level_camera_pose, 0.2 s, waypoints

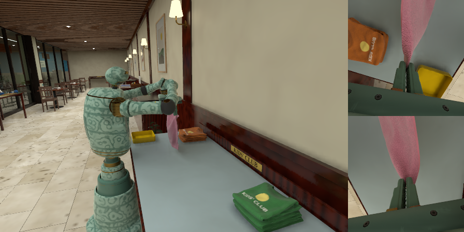R 0 328 1453, 10 99 3, 95 -10 30, 4. L -68 327 1680, 10 99 3, -95 11 -30, 4. Base. Camera 659, -1 23 97, 100 3 0
R500582613510599503595490530004 L483582670510599503405511470004 B500500500

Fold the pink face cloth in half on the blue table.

R500582613510599503595490530006 L483582670511599503405511469000
